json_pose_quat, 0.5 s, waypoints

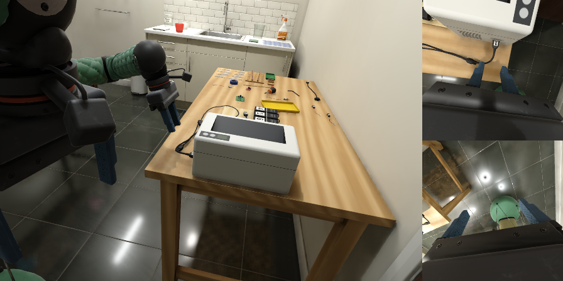R 636 83 282, 0 0 -100, 0 -100 0, 110. L 495 545 137, 35 7 -94, 17 -99 -1, 36. Base. Camera 841 -38 493, -30 80 -51, 91 40 9
{"right": {"position": [0.636, 0.083, 0.282], "rotation": [0.001, 1.000, 0.000, -0.001], "gripper": 0.110}, "left": {"position": [0.495, 0.545, 0.137], "rotation": [0.020, -0.980, -0.082, -0.179], "gripper": 0.036}, "base": [0.000, 0.000, 0.000]}

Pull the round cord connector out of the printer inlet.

{"left": {"position": [0.533, 0.550, 0.084], "rotation": [0.024, -0.969, -0.101, -0.223]}}
